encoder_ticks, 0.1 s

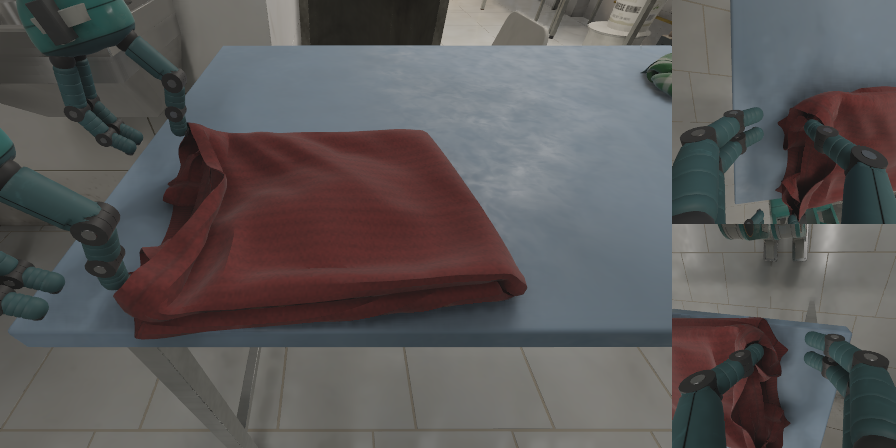R joints 97 -14 -86 53 89 -89 -10, 331 191 849, 0 -22 -98, -10 97 -22, 42, tips 0 -30 145, 12 29 146, -12 29 146. L joints 58 44 -40 77 74 -91 130, 531 208 860, -1 -21 -98, 9 -97 21, 42, tips 0 30 146, 12 -29 147, -12 -29 147. Torso joints 487. Base. Head 0 45. Camera 190 0 1047, 71 0 -70, 0 -100 0
3156,1894,1071,2650,3059,1038,1935,42,0,-30,145,12,29,146,-12,29,146,2711,2545,1589,2921,2887,1017,3524,42,0,30,146,12,-29,147,-12,-29,147,487,0,0,2048,2047,2556

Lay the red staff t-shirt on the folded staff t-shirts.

3150,1901,1081,2665,3048,1066,1942,46,0,-33,145,12,31,146,-12,30,146,2717,2552,1577,2927,2870,1005,3531,45,0,32,146,12,-31,147,-12,-31,147,487,0,0,2048,2047,2557
